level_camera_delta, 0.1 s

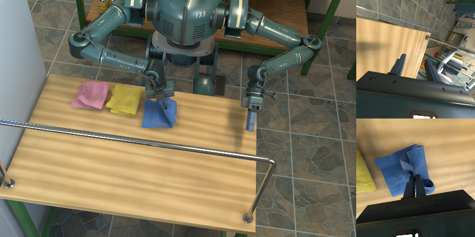R 38 1340 1105, 24 97 0, 97 -24 -2, 5. L 362 1253 938, -9 65 -75, -7 -76 -65, 49. Base. Camera 2210, 6 79 61, 100 -7 0

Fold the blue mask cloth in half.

R486507500500500495502 L500500500 B500500500
